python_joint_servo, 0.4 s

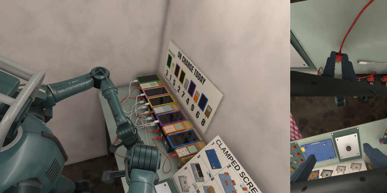R joints 125 53 -99 117 -63 98 -116, 362 -206 268, 0 0 -100, 0 100 0, 110. L joints 90 24 -103 108 67 -69 70, 457 22 49, 32 -12 -94, 35 94 0, 15. Torso joints 378. Base. Camera 257 -405 866, 30 68 -67, 94 -33 9
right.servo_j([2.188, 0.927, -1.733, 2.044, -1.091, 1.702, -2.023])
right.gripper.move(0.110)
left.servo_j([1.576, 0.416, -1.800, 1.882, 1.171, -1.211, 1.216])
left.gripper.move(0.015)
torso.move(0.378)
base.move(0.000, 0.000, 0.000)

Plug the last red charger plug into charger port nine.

right.servo_j([2.185, 0.928, -1.735, 2.047, -1.095, 1.698, -2.023])
left.servo_j([1.612, 0.431, -1.753, 1.689, 1.261, -1.257, 1.200])
left.gripper.move(0.007)
torso.move(0.380)
